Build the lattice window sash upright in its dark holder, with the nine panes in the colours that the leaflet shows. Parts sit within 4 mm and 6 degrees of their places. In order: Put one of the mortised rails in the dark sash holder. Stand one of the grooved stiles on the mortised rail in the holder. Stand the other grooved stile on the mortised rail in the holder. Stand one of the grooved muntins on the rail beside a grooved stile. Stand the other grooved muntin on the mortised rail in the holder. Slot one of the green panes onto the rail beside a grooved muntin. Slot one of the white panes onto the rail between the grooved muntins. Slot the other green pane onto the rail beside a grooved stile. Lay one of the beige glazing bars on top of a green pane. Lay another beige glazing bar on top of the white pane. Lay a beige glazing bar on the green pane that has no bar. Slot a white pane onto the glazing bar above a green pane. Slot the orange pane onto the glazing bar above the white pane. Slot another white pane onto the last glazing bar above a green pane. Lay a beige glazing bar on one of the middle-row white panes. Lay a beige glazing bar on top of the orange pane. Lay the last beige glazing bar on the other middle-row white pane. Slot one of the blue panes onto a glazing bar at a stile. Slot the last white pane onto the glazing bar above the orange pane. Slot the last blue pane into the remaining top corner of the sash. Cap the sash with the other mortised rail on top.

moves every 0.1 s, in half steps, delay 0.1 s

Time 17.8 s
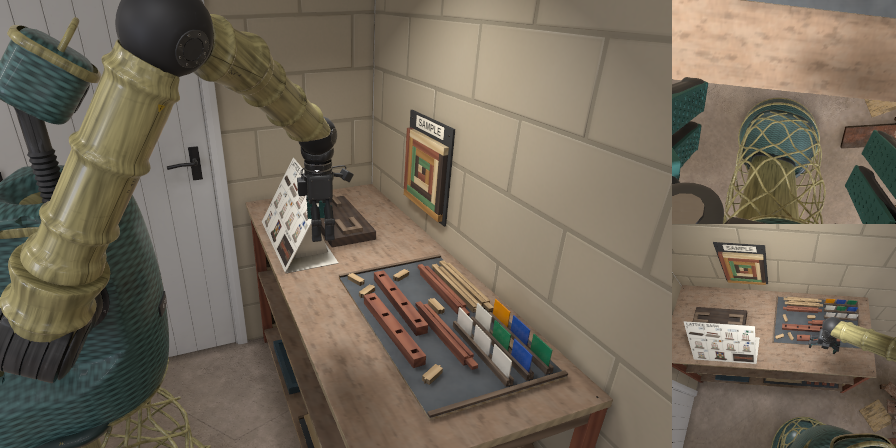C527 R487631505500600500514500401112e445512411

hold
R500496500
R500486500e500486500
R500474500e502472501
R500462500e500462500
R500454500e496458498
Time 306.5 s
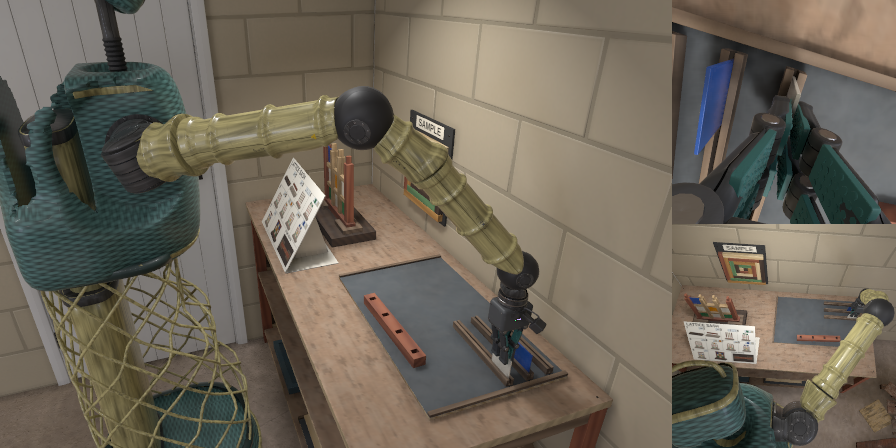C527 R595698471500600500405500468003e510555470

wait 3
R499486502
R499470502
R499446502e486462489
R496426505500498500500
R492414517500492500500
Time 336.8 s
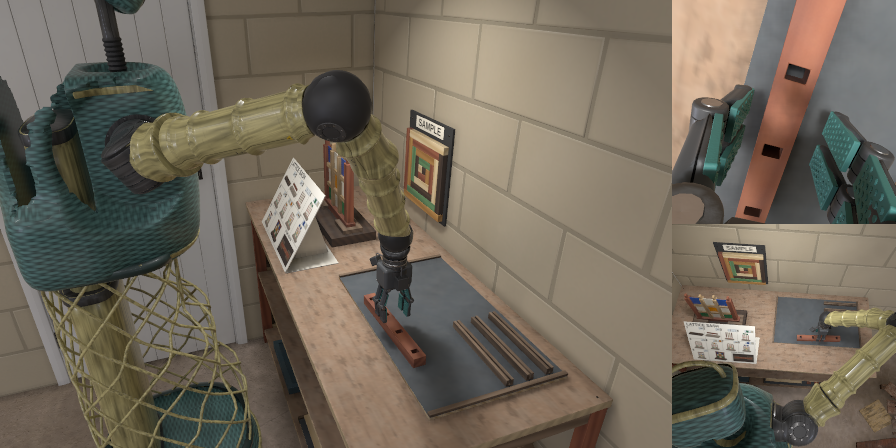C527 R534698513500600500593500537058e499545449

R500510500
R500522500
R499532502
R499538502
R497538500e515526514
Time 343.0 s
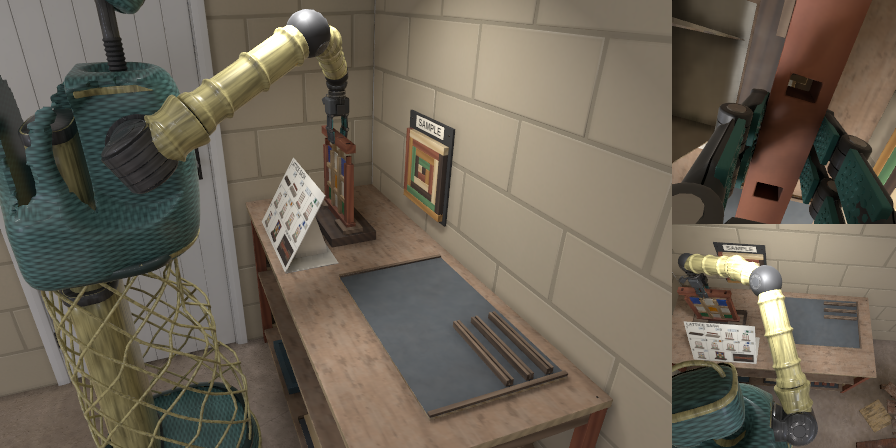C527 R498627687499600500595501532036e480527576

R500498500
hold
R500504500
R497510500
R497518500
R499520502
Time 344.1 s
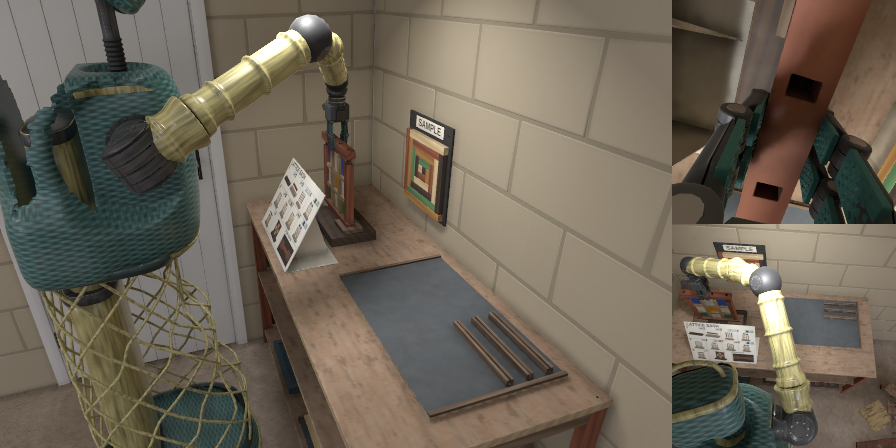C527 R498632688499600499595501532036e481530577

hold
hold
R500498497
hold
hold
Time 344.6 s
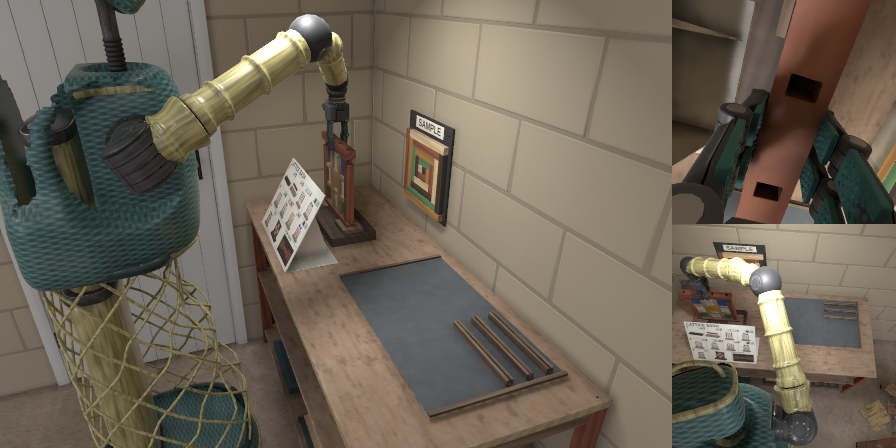C527 R498632687499600500595501532036e481530577

hold
R500506500
R500514500
R500520500
R500522500
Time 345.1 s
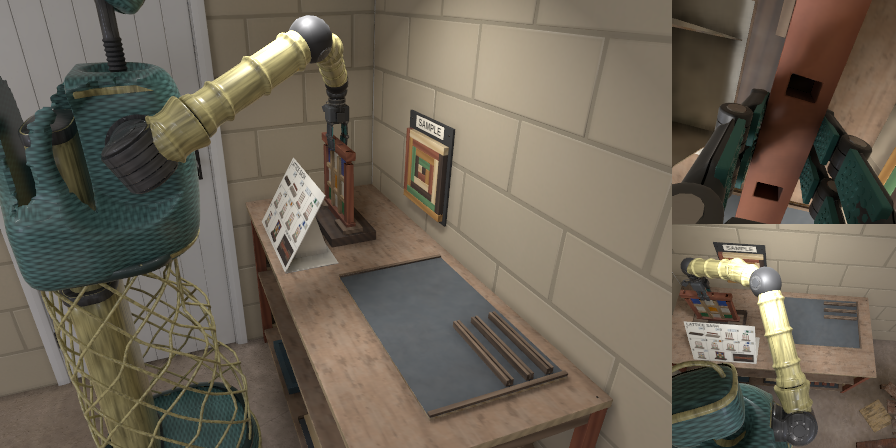C527 R498635687499600500595501532036e482531578

R498518499
R498510499
hold
hold
hold
R500500500500498500514
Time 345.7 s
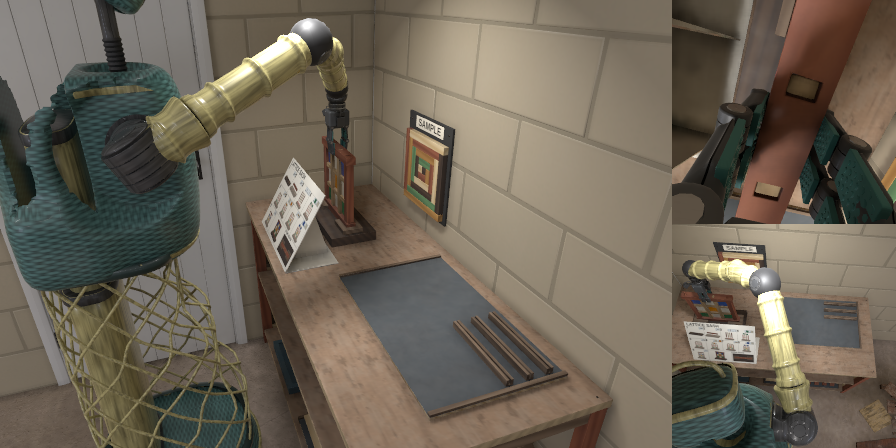C527 R498638687499600500595501532036e482532578

hold
hold
hold
R497500500
hold
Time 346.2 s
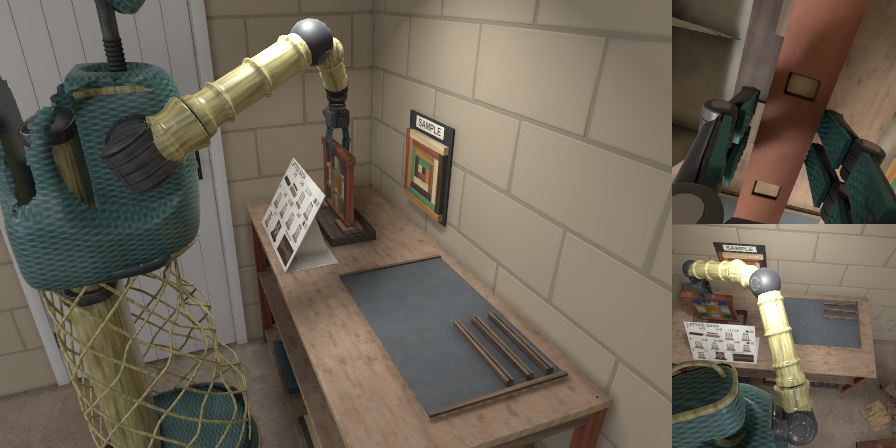C527 R498638687499600500594501533050e482532578

hold
hold
R500482500
R500464500
R499446494
R498436486e500466474
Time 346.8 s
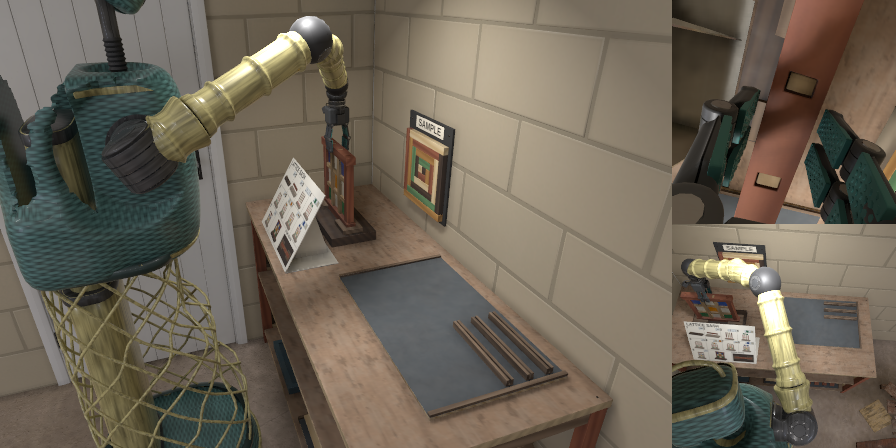C527 R497633687499600500594501533050e481528577

R499440466
R497456445
R495468425
R493476411
R494480404e515454415
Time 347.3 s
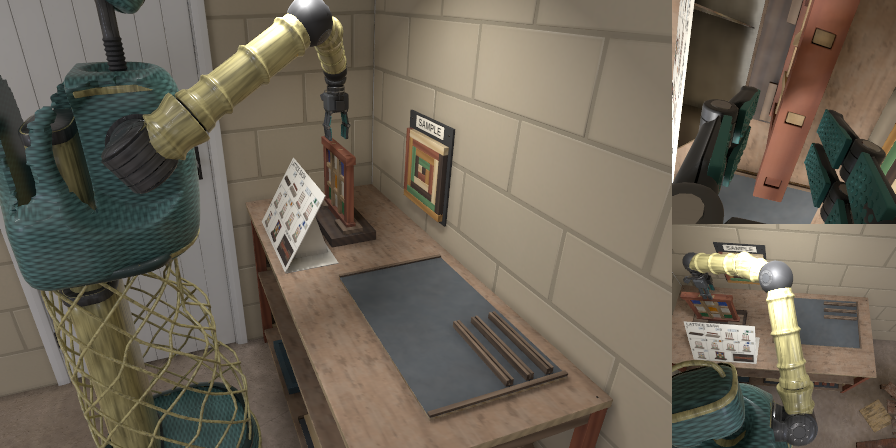C527 R497620673500600500595500533050e483514561

R493482401e515460413
R495482402e509460413
R492482405e504462417
R493486424e502472433
R495490445e500482452
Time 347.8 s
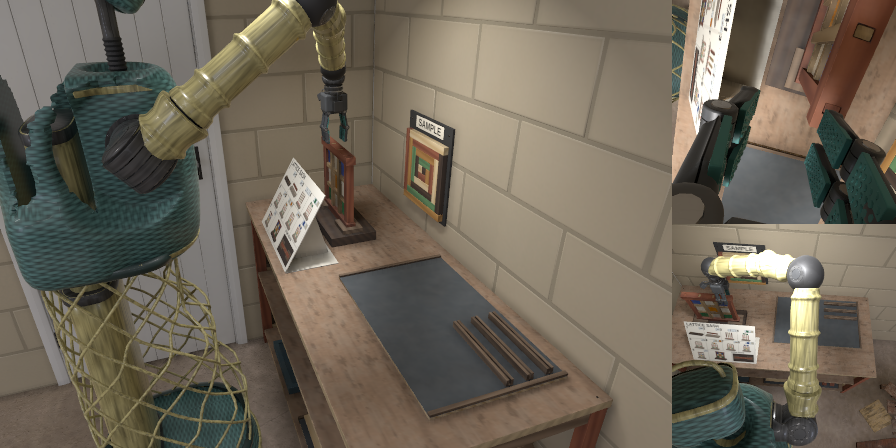C527 R495615647500600501594500533050e485504538

R499496472
hold
hold
hold
hold
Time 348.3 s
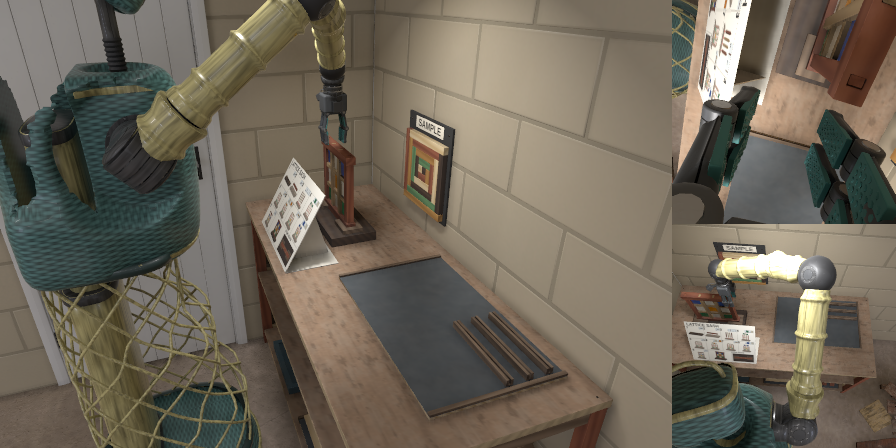C527 R495614642499600500594501533050e485503534

hold
hold
hold
hold
hold
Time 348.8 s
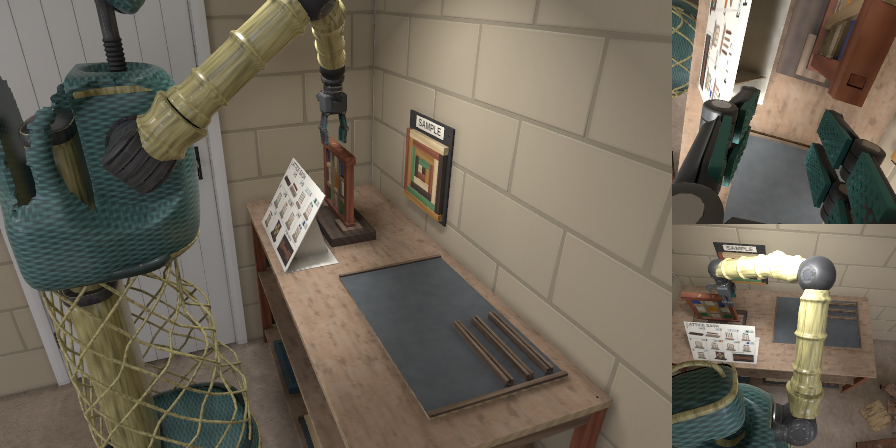C527 R495614641499600500594501533050e485503534

hold
hold
hold
hold
hold
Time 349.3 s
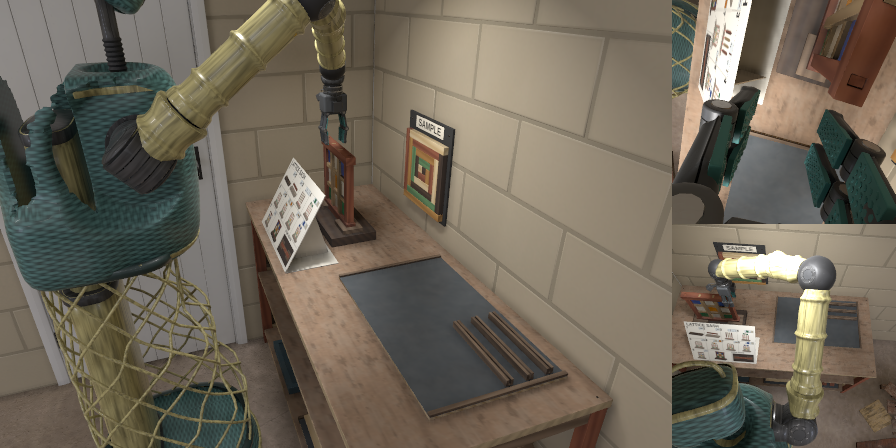C527 R495614641499600500594501533050e485503535

done
